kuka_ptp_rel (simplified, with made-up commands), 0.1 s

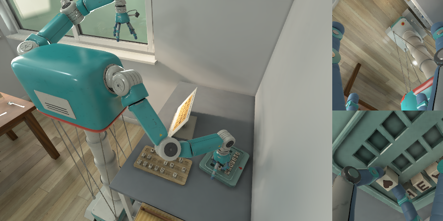R joints -18 37 40 74 36 -84 58, 119 -721 46, -4 -8 -100, -25 -96 8, 20, tips 0 -16 123, 91 0 113, 0 17 123, -93 0 111. L joints 113 23 -63 69 -71 107 -15, 418 -16 568, 0 0 -100, 0 -100 0, 126, tips 0 73 123, 73 0 123, 0 -73 123, -73 0 123. Torso joints 673. Base. Camera -476 -656 894, 70 30 -65, 39 -92 0

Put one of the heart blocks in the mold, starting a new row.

R: PTP_REL {A1 0.81, A2 0.81, A3 0.61, A4 -2.78, A5 1.83, A6 -0.29, A7 -1.94}
R: GRIP(4.9)
